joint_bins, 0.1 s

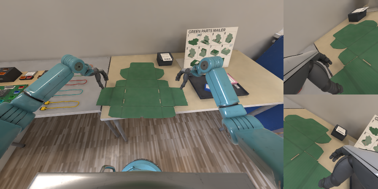R joints 48 25 -18 85 37 -83 19, 608 -251 868, -12 21 -97, 99 2 -12, 73, tips 15 3 125, 21 91 126, 4 91 125. L joints 60 41 -47 85 54 -69 34, 609 250 870, -12 -21 -97, -99 2 12, 73, tips 15 -3 125, 21 -91 126, 4 -91 125. Torso joints 269. Base. Head 0 52. Camera 158 0 1317, 62 0 -79, 0 -100 0

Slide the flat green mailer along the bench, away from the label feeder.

123 127 128 126 127 134 127 194 128 128 128 128 128 128 128 128 128 123 127 127 127 126 133 128 194 128 128 128 128 128 128 128 128 128 128 128 128 128 128 128
